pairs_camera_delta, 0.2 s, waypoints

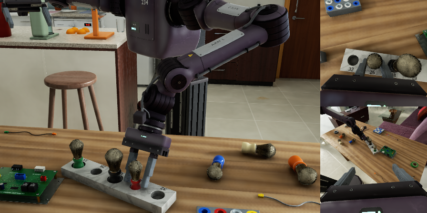R -428 -279 1071, 44 82 -38, -82 19 -55, 110. L -58 180 797, -26 95 -14, -89 -18 43, 38. Base. Camera 504, 1 -93 -37

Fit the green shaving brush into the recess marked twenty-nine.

R: position x=+0 y=+1 z=+0 rotation rx=-0.1 ry=+0.0 rz=+0.0 | L: position x=+7 y=-14 z=+11 | base forward=+0 left=+0 turn_left=+0.0
